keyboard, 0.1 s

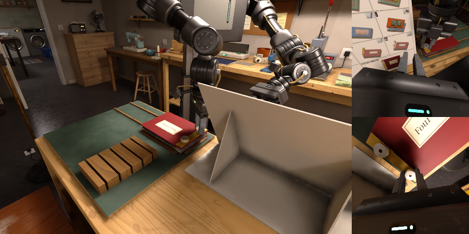R 86 358 563, 0 100 0, -24 0 97, 25. L 226 278 542, -80 48 -35, -32 15 94, 15. Base. Camera 413, 0 48 88, 100 0 0

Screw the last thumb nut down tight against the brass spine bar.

R> e4 x10
